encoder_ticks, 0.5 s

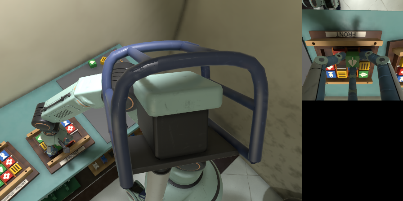R joints -41 30 104 -7 40 -15, 359 328 75, 1 1 -100, 47 88 1, 36, tips 0 -27 146, 23 13 146, -21 12 146. Torso joints 285. Base. Camera -106 386 1132, 32 -41 -85, -64 -76 12
1577,2390,3232,1964,2505,1875,36,0,-27,146,23,13,146,-21,12,146,285,0,0,2048

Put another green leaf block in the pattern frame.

1583,2405,3222,1976,2514,1861,21,0,-21,144,17,7,144,-17,10,145,285,0,0,2048
